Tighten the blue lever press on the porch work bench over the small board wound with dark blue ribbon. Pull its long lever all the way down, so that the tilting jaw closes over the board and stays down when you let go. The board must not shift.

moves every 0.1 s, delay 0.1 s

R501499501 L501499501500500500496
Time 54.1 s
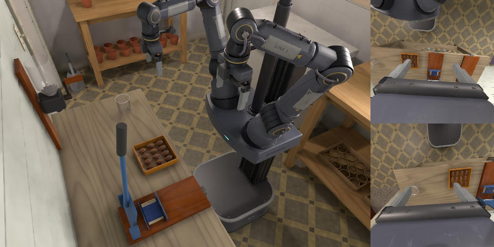C547 R466665485500600500545500411110e522610539 L534638406500600500545500411110e606610410

L496499496499500502500
L487499489498500504488
L477498480496500507500
L467497473495500511492
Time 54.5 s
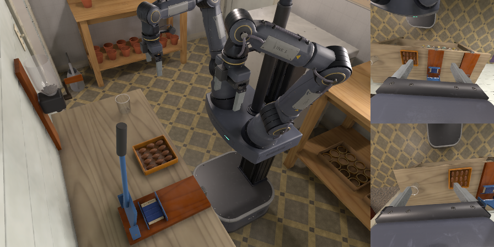C547 R466665485500600500545500411110e522610539 L530637403496600498545500411098e604610409

L462496470494500512500
L460496469494500512492
L459496469494500513500
L459496470493500513492
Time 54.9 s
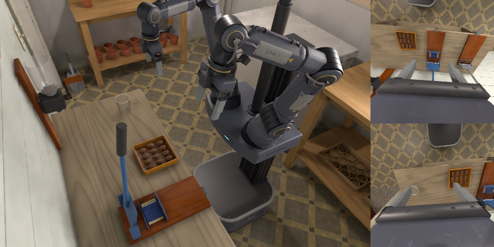C547 R466665485500600500545500411110e522610539 L513636389479597490545500411082e597610407

L458495471493500513500
L458495472494500513494
L458495472494500513500
L457495473493500513500
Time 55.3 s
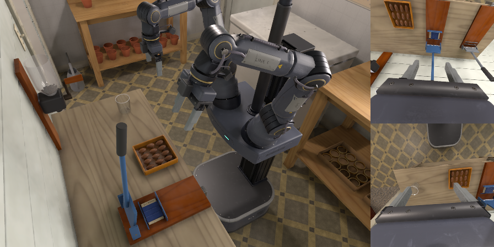C547 R466665485500600500545500411110e522610539 L494634376461590481545500411068e588611404

L457494473493500513500
L457494474494500513500
L456494474494500513500
L456494476494500513500
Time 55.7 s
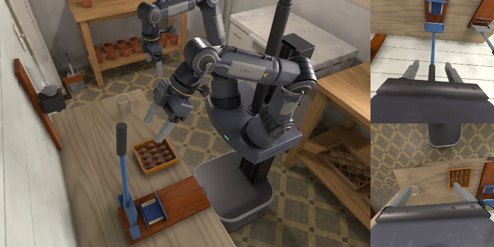C547 R466665485500600500545500411110e522610539 L475632364446579473545500411068e578613401

L460494479494500512500
L468495483495500510500
L477496488496500508500
L484497492498500505500
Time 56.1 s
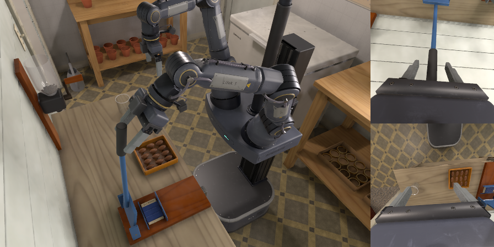C547 R466665485500600500545500411110e522610539 L458631354434568467545500411068e567618398

L491498496499500503500
hold
L501499501
hold
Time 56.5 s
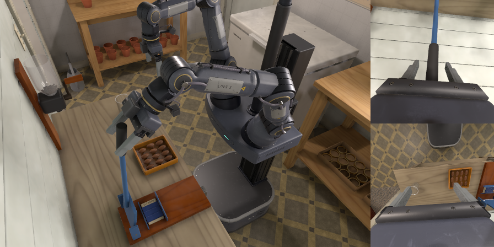C547 R466665485500600500545500411110e522610540 L454630353432564466545500411068e564619397

hold
R501500500
hold
L502499502
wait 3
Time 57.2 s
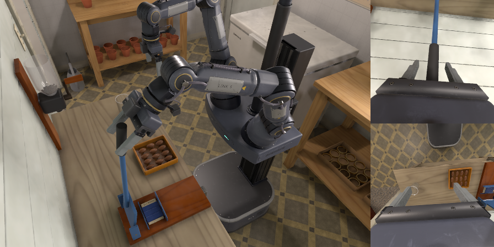C547 R466665485500600500545500411110e522610539 L455630353432564466545500411068e564619398

L498499498500500500477
L495500497500500500460
L496501498500500500460
L500499500500499501460
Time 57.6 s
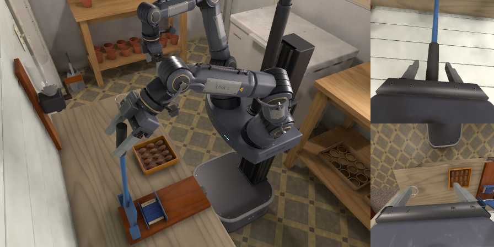C547 R466665485500600500545500411110e522610539 L453630352432565466545500411068e562620397

hold
L502499501499500500460
L501499500499500500462
L501499501500500500500
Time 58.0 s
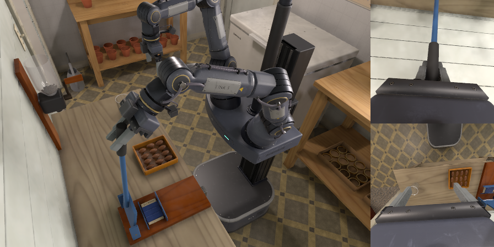C547 R466665485500600500545500411110e522610539 L453630352432564465545500411026e562620397

hold
L502499501
L508500504501500499500
L516502508501500497500
L527505514503500495500
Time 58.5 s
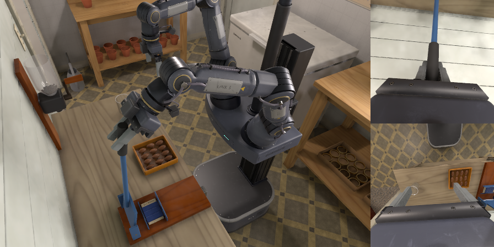C547 R466665485500600500545500411110e522610539 L454630352431564465545500411026e564619398

L535508518504500493500
L542512521504500491500
L547516524505500490500
L549519525505500489500
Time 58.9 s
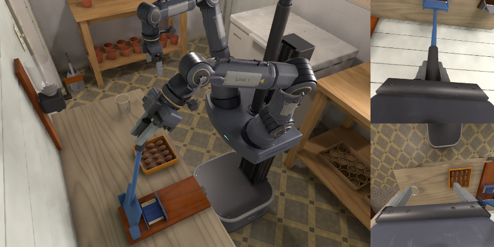C547 R466665485500600500545500411110e522610540 L469634360436569467545500411026e578614400

L549521525506500488500
L548524525506500487500
L548526525506501486500
L547528524507501486500
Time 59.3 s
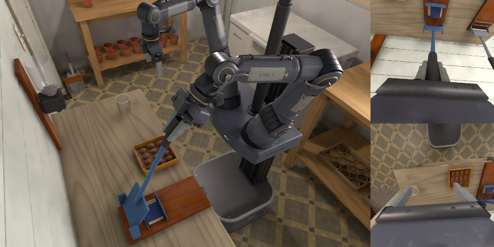C547 R466665485500600500545500411110e522610539 L489643370443577471545500411026e596610406

L546530524507500486500
L544531522507500487500
L543533522507500487500
L541535522507500487500
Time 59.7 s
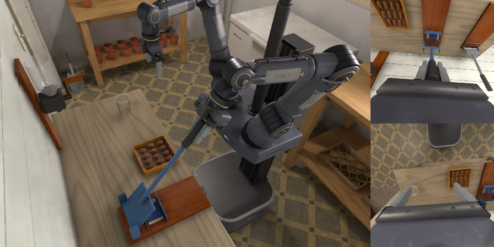C547 R466665485500600500545500411110e522610539 L508657379452584475546500411026e610611412

L540538521506500486500
L539540520506500485500
L535539519506501488500
L534542518506500489500
